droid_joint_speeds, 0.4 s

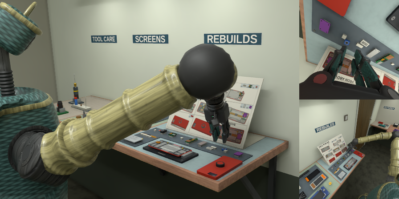R joints 146 53 35 115 -77 -51 30, 737 -302 62, 40 14 -91, -32 95 1, 25. Torso joints 442. Camera -222 -1063 494, 61 76 -23, 77 -63 -4

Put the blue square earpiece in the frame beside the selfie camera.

[-0.03, -0.03, -0.06, -0.04, -0.10, 0.04, 0.22, 0.77, 0.003]
